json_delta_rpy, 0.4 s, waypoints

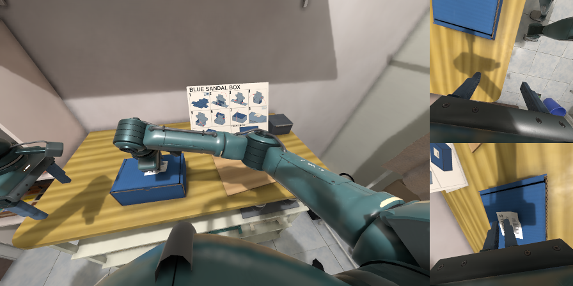R 479 111 142, 44 -2 -90, -89 4 -44, 12. L 366 351 187, 0 0 -100, -100 2 0, 86. Base. Head -11 42. Camera 111 -16 527, 73 -14 -67, -19 -98 0

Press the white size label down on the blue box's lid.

{"right": {"position": {"x": -0.2, "y": -0.4, "z": 13.5}, "rotation": {"roll": 0.1, "pitch": 0.1, "yaw": -0.1}}, "left": {"position": {"x": 0.1, "y": 0.0, "z": -0.2}}}
